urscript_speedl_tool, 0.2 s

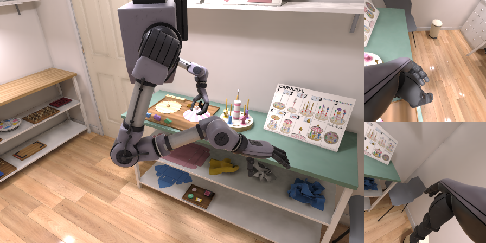R 266 579 629, 36 92 -12, 93 -35 12, 96, tips 15 -12 123, 26 105 124, 5 106 125, -16 106 122, -40 102 103. L 51 687 1235, -62 72 -31, -77 -47 43, 28, tips 15 -25 124, 22 -68 125, 5 -68 125, -11 -40 66, -27 -38 59. Base. Camera 885, -2 52 85, 100 4 0

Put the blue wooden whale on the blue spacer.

speedl(in_tool([0.000, 0.000, 0.000, 0.00, 0.00, 0.00]), a=5) # right
rq_move(0) # right
set_thumb([0.000, 0.000, 0.000]) # right
set_index([0.000, 0.000, 0.000]) # right
set_middle([0.000, 0.000, 0.000]) # right
set_ring([0.000, 0.000, 0.000]) # right
set_little([0.000, 0.000, 0.000]) # right
speedl(in_tool([-0.118, 0.184, 0.156, -0.27, -0.54, 0.90]), a=5) # left
rq_move(180) # left
set_thumb([0.000, 0.000, 0.000]) # left
set_index([0.000, 0.000, 0.000]) # left
set_middle([0.000, 0.000, 0.000]) # left
set_ring([0.000, 0.000, 0.000]) # left
set_little([0.000, 0.000, 0.000]) # left
set_base([0.000, 0.000, 0.00])
